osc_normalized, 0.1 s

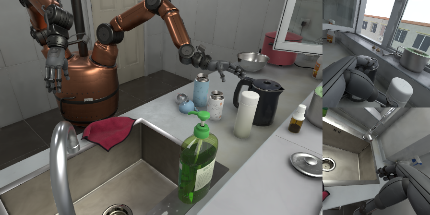R 598 110 245, 0 0 -100, 100 0 0, 81, tips 13 -10 103, 18 89 104, 3 90 105, -11 90 102. L 466 725 221, 82 42 -38, 42 -90 -9, 81, tips 13 10 103, 18 -89 104, 3 -90 105, -11 -90 102. Camera 1316 421 575, -86 2 -50, 2 100 2

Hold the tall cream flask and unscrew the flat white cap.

[0.000, 0.000, 0.000, 0.000, 0.000, 0.000, -1.00, 0.000, 0.000, 0.000, 0.000, 0.000, 0.000, 0.000, 0.000, 0.000, 0.000, 0.000, 0.000, 0.019, 0.010, -0.039, -0.009, -0.087, 0.053, -1.00, 0.000, 0.000, 0.000, 0.000, 0.000, 0.000, 0.000, 0.000, 0.000, 0.000, 0.000, 0.000]
